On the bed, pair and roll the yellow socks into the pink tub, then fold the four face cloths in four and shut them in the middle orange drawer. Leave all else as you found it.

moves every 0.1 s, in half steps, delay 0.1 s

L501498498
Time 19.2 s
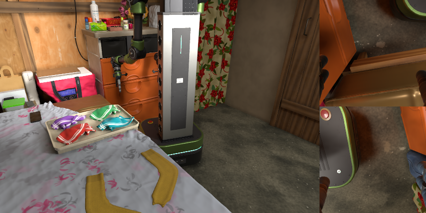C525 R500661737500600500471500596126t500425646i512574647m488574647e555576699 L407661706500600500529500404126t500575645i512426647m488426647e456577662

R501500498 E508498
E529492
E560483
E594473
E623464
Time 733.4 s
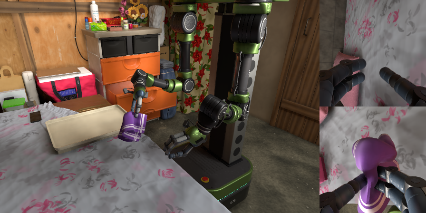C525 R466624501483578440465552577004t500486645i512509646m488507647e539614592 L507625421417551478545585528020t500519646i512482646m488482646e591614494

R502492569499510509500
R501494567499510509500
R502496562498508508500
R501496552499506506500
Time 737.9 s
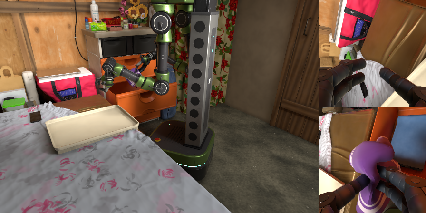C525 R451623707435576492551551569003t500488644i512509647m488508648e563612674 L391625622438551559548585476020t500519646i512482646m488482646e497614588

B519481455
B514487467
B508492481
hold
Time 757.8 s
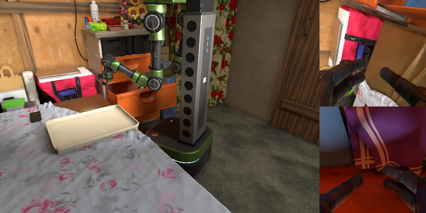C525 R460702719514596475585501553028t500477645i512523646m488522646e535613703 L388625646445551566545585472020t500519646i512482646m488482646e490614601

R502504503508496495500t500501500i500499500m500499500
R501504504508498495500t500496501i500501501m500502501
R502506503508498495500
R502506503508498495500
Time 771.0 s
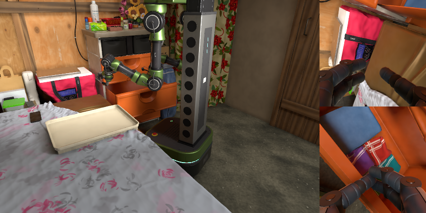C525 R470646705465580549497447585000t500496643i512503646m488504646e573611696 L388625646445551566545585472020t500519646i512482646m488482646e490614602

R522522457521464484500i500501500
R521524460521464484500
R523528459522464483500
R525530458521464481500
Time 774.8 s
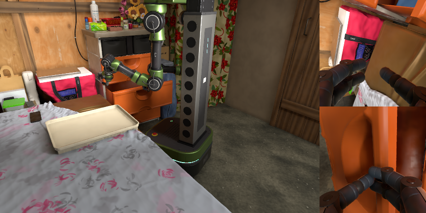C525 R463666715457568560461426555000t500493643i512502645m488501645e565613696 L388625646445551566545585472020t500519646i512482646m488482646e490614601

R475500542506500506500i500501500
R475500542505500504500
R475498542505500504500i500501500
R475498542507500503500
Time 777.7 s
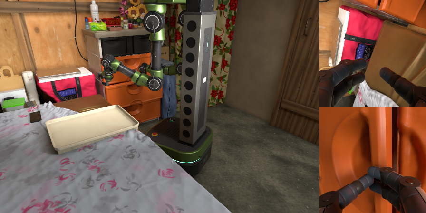C525 R439666751451554569469416544000t500493643i512501645m488501644e544614696 L388625646445551566545585472020t500519646i512482646m488482646e490614601

R495496510
R492496513
R492496513
R493496514
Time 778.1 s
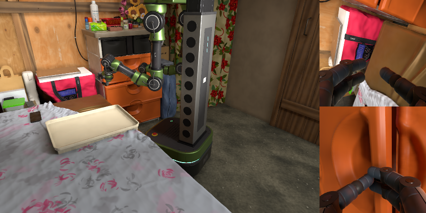C525 R439666753451554569469416544000t500493643i512501645m488501644e543614697 L388625646445551566545585472020t500519646i512482646m488482646e490614602

R493496514
R491494515
R491494515
R491496515
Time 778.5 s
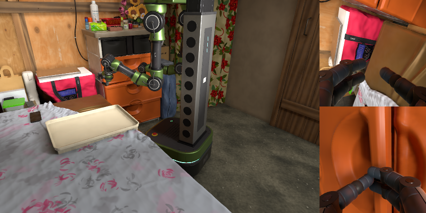C525 R438666755451554569469416544000t500493643i512501645m488501644e541614697 L388625646445551566545585472020t500519646i512482646m488482646e490614601

R490496514
R492496513
R492496513
R491496515501500502500
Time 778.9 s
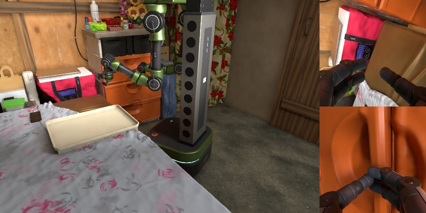C525 R436665757451554569469416544000t500493643i512501645m488501644e540614698 L388625646445551566545585472020t500519646i512482646m488482646e490614601

R491496515
R491496515
R491496515
R491496515
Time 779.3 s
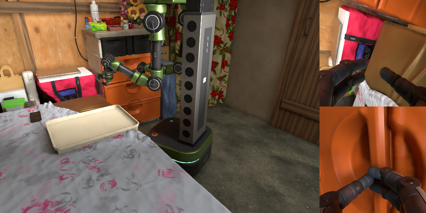C525 R435665759451553569469416544000t500493643i512501645m488501644e538614699 L388625646445551566545585472020t500519646i512482646m488482646e490614601

R491496515
R493496514
R493496514
R493498514
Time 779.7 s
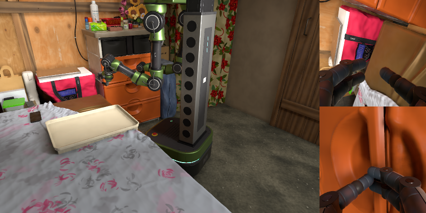C525 R434665760451553569469415544000t500492643i512501645m488500644e537614699 L388625646445551566545585472020t500519646i512482646m488482646e490614601

R491498515i500501501
R500500500500500500500
R502500499
hold
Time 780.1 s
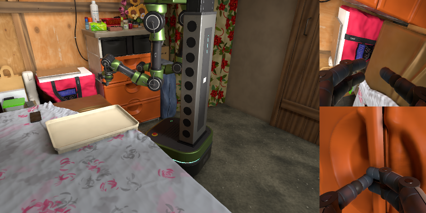C525 R434665760451554569469416544000t500492644i512500645m488500644e536614699 L388625646445551566545585472020t500519646i512482646m488482646e490614601

Rm500505502
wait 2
R506496494 Lt500504500i500497500m500497500
R509496485t500492502i500509502m500512503 Lt500512500i500488500m500488500
R519496471t500475503i500525503m500525504 Lt500520500i500480500m500480500
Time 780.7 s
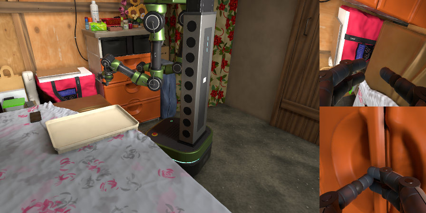C525 R434665760451554569469416544000t500492644i512501646m488502645e537614699 L388625646445551566545585472023t500521646i512481646m488481646e490614602

R526494459t500463501i500537501m500536502 Lt500522500i500478500m500478500
R532492450t500468500i500530500m500528500
R535486448t500481499i500523499m500522499
R539480450i500512499
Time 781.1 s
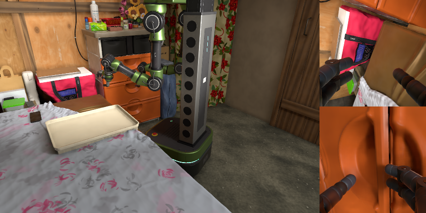C525 R438664753451554569469416544059t500458646i512534648m488535648e543614696 L388625646445551566545585472067t500543646i512459647m488459647e490614602

R543474456t500499500
R544468462
R546462468
R547460469t500501500
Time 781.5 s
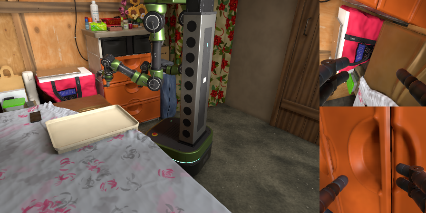C525 R445660746451554569469416544071t500454645i512543647m488543647e552614694 L388625646445551566545585472070t500544646i512457646m488457646e490614601

R546458472
R546456472499498498500t500501500
R545456473496494498500t500501500
R545454473495492496500
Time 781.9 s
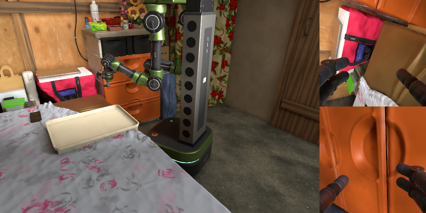C525 R453654742451554568468416544071t500455645i512543647m488543647e559614692 L388625646445551566545585472070t500544646i512457646m488457646e490614601

R546454475495490496500
R545452478495490496500
R546452479495490496500
R541452483495492496500
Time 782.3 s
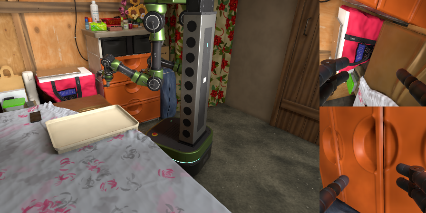C525 R460646738448557564464418544070t500456645i512543647m488543647e566613691 L388625646445551566545585472070t500544646i512457646m488457646e490614601

R540456484495492496500
R533460488495494496500
R525468491496494498500
R516480495
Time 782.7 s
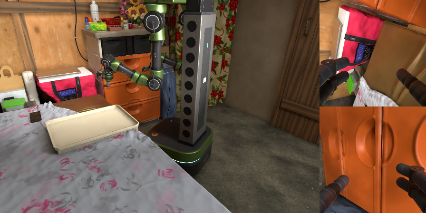C525 R466639735447560560460420545070t500456645i512543647m488543647e570612689 L388625646445551566545585472070t500544646i512457646m488457646e490614601

R508490497499498498500
hold
hold
hold
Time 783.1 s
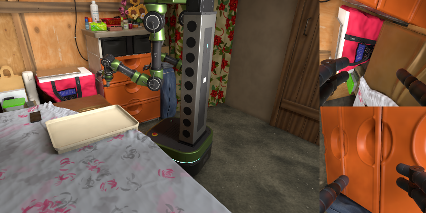C525 R467638735447561558459421545070t500456645i512543647m488543647e570612689 L388625646445551566545585472070t500544646i512457646m488457646e490614601

hold
hold
hold
hold
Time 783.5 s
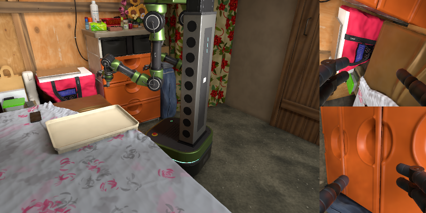C525 R467638735447561558459421545070t500456645i512543647m488543647e570612689 L388625646445551566545585472070t500544646i512457646m488457646e490614601

hold
hold
hold
hold
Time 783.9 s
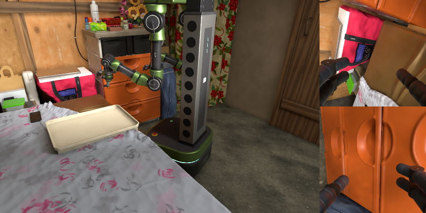C525 R467638735447561558459421545070t500456645i512543647m488543647e570612689 L388625646445551566545585472070t500544646i512457646m488457646e490614601

done
